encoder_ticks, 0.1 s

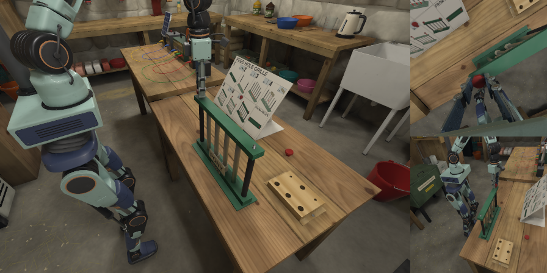R joints -33 42 -68 110 45 61 145, 459 -138 292, 0 0 -100, -34 -94 0, 34. Torso joints 445. Base. Camera 143 -716 621, 38 66 -65, 86 -51 -1
1673,2523,1269,3298,2560,2743,3695,34,445,0,0,2048

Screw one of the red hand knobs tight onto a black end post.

1660,2551,1238,3298,2592,2763,3847,0,445,0,0,2048
